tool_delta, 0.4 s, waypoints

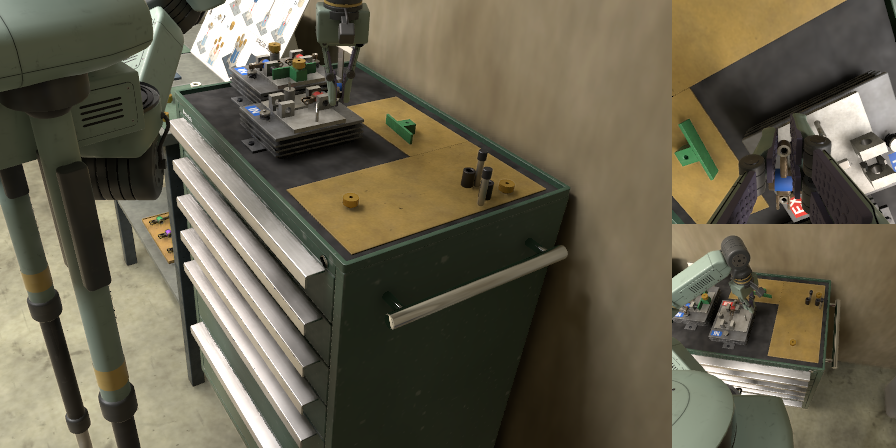R 27 434 1052, 1 100 0, -100 1 -8, 10. Base. Camera 545, 3 56 83, 100 -5 0

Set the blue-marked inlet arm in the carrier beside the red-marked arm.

R489569485499500568490 B500500500
